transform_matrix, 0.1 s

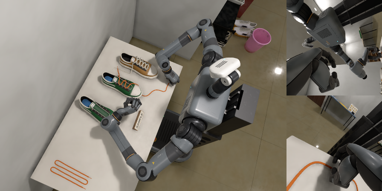R 231 -210 8, 0 -1 -100, -98 19 0, 3, tips 18 32 107, 25 60 109, 6 44 74, -13 40 67. L 412 89 206, 12 -99 -7, 85 14 -50, 3, tips 17 -32 107, 25 -60 109, 6 -44 75, -13 -40 66. Base. Camera 324 526 1452, 3 -35 -93, -92 -38 11
right matrix: -0.194 -0.981 -0.005 0.231 -0.981 0.194 -0.005 -0.210 0.006 0.003 -1.000 0.008; gripper: 0.003; thumb: 0.018 0.032 0.107; index: 0.025 0.060 0.109; middle: 0.006 0.044 0.074; ring: -0.013 0.040 0.067
left matrix: -0.505 0.855 0.118 0.412 -0.002 0.136 -0.991 0.089 -0.863 -0.501 -0.067 0.206; gripper: 0.003; thumb: 0.017 -0.032 0.107; index: 0.025 -0.060 0.109; middle: 0.006 -0.044 0.075; ring: -0.013 -0.040 0.066
base: 0.000 0.000 0.000

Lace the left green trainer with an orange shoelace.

right matrix: -0.194 -0.981 -0.004 0.231 -0.981 0.194 -0.005 -0.210 0.005 0.003 -1.000 0.005; thumb: 0.018 0.032 0.108; index: 0.025 0.061 0.109
left matrix: -0.505 0.855 0.118 0.412 -0.003 0.135 -0.991 0.089 -0.863 -0.501 -0.066 0.206; thumb: 0.018 -0.032 0.107; index: 0.025 -0.060 0.108
